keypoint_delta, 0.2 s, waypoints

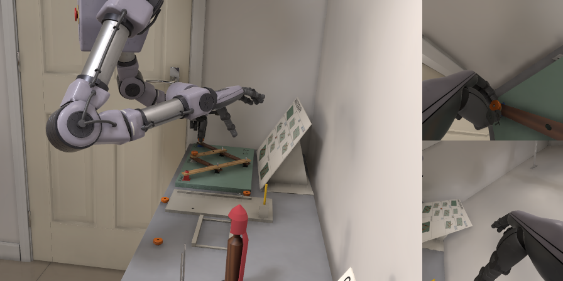R 111 344 1278, 65 71 27, 44 -64 63, 96, tips 15 -12 123, 26 105 124, 5 106 125, -16 106 122, -40 102 103. L -6 633 1954, -2 100 0, -4 0 -100, 18, tips 15 -31 124, 22 -64 125, 5 -63 125, -11 -41 60, -27 -38 55. Base. Camera 690, 2 31 95, 100 -6 0

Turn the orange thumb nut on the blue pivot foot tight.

R500500500501500500501500500i500500500m500500500r500500500 L499500500493500518512500482t500489497i499507498m500506497r500499497l500499498 B500500500
